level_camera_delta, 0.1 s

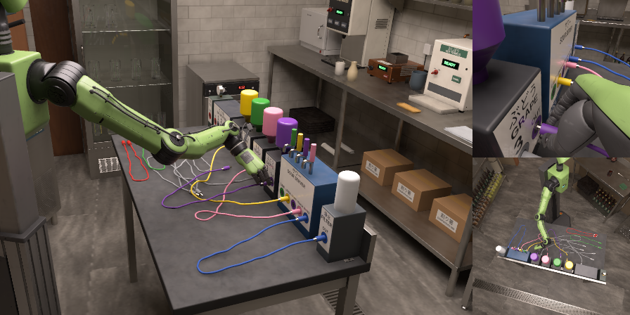R 135 769 1454, 48 86 19, 40 -2 -92, 3, tips 13 35 123, 15 62 126, 7 45 63, -10 43 55. Base. Camera 845, 2 42 91, 100 -4 0

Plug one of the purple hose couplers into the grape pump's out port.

R493501498497495498504t500496500i500502499m500500500r500500500 B500500500
